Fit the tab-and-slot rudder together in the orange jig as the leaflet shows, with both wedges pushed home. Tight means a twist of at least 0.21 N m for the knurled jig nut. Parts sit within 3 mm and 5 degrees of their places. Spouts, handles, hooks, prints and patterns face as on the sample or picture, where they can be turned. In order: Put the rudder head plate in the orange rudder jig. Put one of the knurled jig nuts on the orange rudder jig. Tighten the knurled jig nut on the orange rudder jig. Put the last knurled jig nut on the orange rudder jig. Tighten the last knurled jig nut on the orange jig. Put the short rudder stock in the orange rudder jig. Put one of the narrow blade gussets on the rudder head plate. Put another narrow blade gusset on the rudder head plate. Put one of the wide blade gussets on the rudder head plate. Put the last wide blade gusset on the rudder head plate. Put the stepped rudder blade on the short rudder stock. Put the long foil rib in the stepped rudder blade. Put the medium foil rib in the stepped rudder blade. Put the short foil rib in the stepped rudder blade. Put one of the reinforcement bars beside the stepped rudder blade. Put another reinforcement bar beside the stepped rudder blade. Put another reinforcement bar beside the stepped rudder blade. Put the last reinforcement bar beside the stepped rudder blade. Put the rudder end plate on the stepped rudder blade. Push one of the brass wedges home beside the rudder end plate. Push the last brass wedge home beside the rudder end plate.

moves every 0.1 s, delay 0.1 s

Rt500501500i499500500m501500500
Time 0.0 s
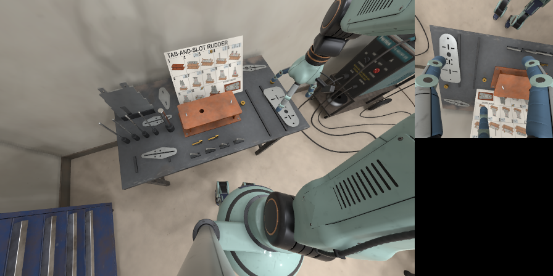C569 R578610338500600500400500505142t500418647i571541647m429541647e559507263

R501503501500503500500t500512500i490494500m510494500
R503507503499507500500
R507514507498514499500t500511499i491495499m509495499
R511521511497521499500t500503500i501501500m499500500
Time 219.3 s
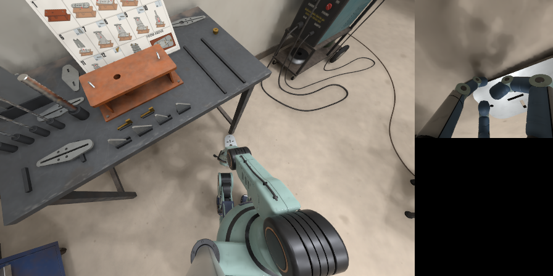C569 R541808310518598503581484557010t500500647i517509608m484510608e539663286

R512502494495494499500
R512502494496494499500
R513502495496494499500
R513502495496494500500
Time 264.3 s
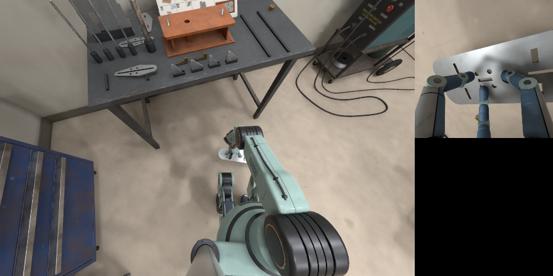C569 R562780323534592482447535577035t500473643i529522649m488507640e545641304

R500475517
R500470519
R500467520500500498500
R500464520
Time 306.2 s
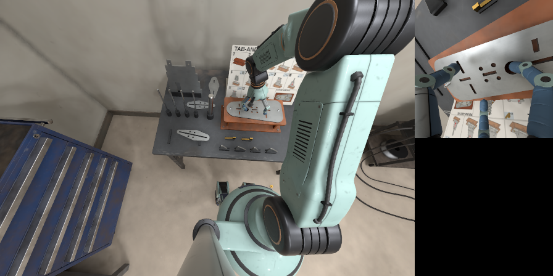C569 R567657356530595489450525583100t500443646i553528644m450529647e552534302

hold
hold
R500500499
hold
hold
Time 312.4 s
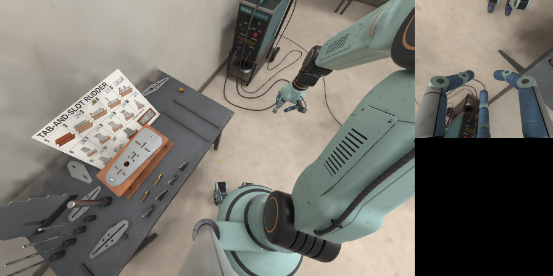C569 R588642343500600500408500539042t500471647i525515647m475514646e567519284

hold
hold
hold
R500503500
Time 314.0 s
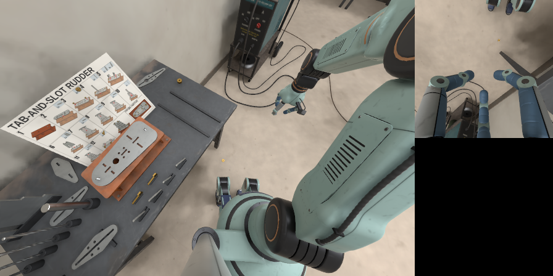C569 R588644342500600499408500539042t500471647i525515647m475514646e567519282

R500521501e500521501
R500521501e500521501
R500521500e499520501
R500521500e499520501
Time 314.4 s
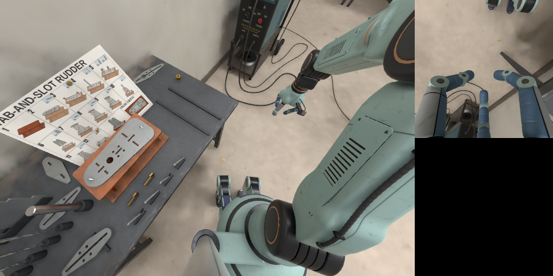C569 R588644341500600499408500539042t500471647i525515647m475514646e566520281

R500521500e499520501
R500520501e499520501
R500521501e499520501
R500521500e499520501
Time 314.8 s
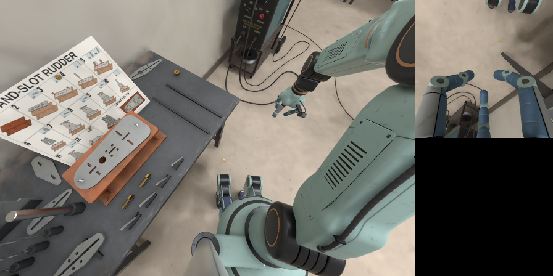C569 R587644339500600499408500539042t500471647i525515647m475514646e566519280

R500521500e499520501
R500519500e499520500
R500520500e499520501
R500519500e499519501
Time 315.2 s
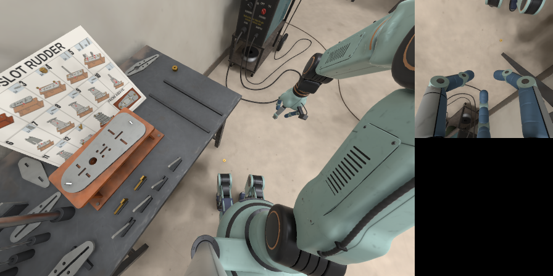C569 R587643336500600499408500539042t500471647i525515647m475514646e565518277

R500519501e499518501
R500519500e499518501
R500517500e498517500
R500515499e498516498
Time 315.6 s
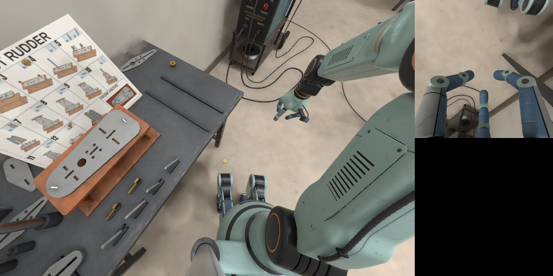C569 R587642333500600499408500539042t500471647i525515647m475514646e565517275

R500512499e498513498
R500506500e499507499
R500503500
hold
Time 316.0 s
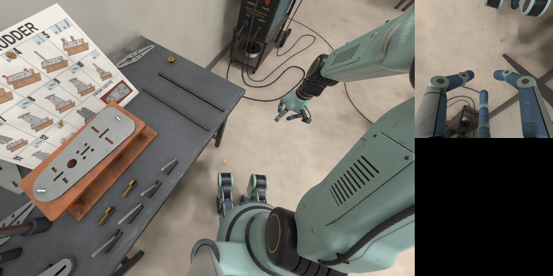C569 R587640331500600499408500539042t500471647i525515647m475514646e564516272

hold
hold
R504510505500498500500
R508521511500496499500
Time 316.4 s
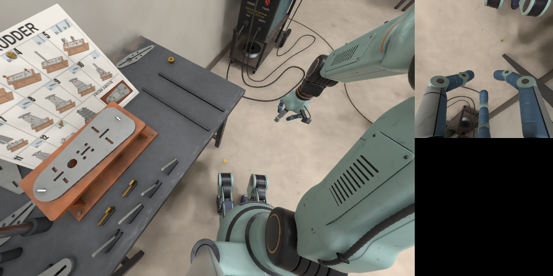C569 R587640331500600499408500538042t500471647i525515647m475514646e564517273

R511534518499494499500
R512544521498492499500
R513550520498491499500
R511551518499491498500
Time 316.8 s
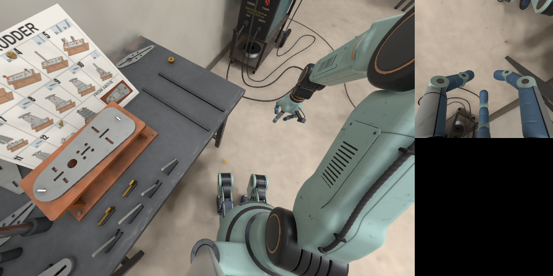C569 R592656338501600497404502529042t500471647i525515647m475514646e568527284

R508552516499491498500
R505553514499491499500
R503553511499490500500
R501553509499490500500
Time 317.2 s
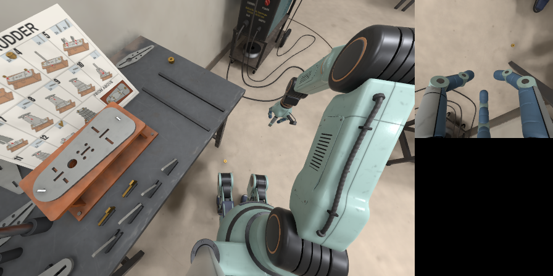C569 R595679345503600495401504515042t500471647i525515647m475514646e573544298

R498555507499490499500
R495555505499490499500
R492553502500490500500
R489553500500489501500
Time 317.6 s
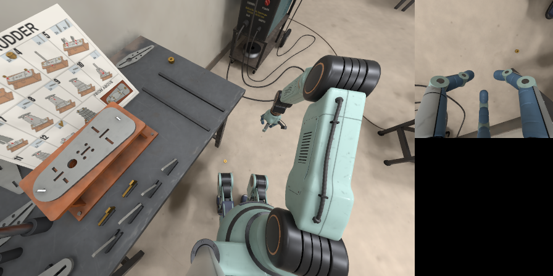C569 R594703347505600492400505500042t500471647i525515647m475514646e575564308

R486553499499489501500
R485552497499489500500
R482551494499489500500
R480550492500489501500
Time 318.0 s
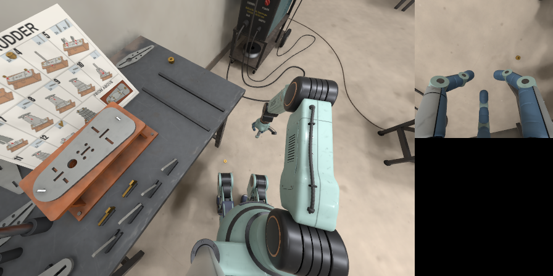C569 R588726346505599491401503483042t500471647i525515647m475514646e574584313

R478549490500489501500
R476548489500489501500
R474547487499488502500
R473545486499488502500
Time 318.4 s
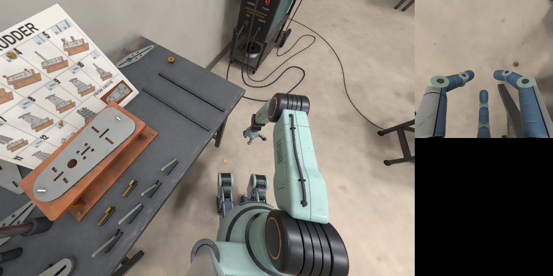C569 R578747342505599491406501467042t500471647i525515647m475514646e569602315

R472543484500489502500
R470542481500488502500
R470540480500488502500
R469539478500488502500
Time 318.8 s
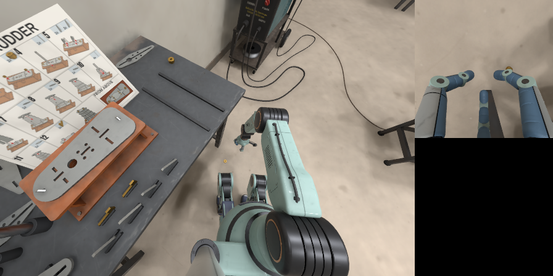C569 R565766334503599490413498450042t500471647i525515647m475514646e561619313

R468537477500488502500
R468536475499488502500
R468535473499488502500
R469533472500488502500
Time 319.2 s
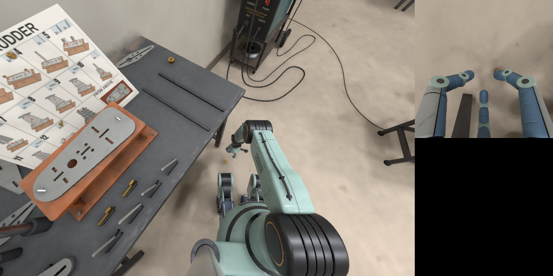C569 R551783323503599489424495435042t500471647i525515647m475514646e553634308

R473532475501490502500
R480530482502493502500
R489525490504496502500
R496519496504498501500
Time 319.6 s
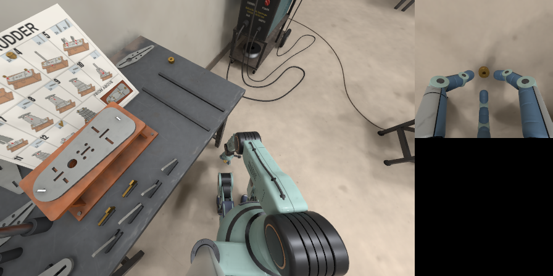C569 R541796314501600491434494425042t500471647i525515647m475514646e545647300

R499510499
R500503500
hold
hold
hold
